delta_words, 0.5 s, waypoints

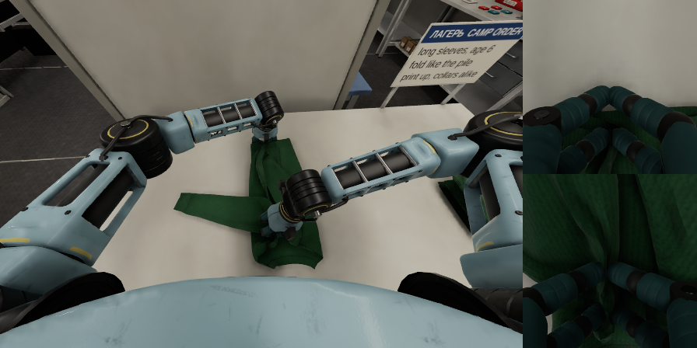R 37 501 136, -21 98 -2, 97 21 10, 0, tips 19 -10 129, 19 6 128, -19 7 128, -19 -9 129. L 7 495 484, -5 91 42, 99 1 10, 0, tips 19 5 132, 19 -6 133, -19 -7 130, -19 9 130. Base. Head 0 57. Camera 528, 0 84 54, 100 0 0

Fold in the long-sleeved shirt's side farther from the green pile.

R right 0 tipright 1 open 1t500519490i500473482m500472482r500529481 L left 8 up 11t500474483i500539470m500533476r500467477 B500500500
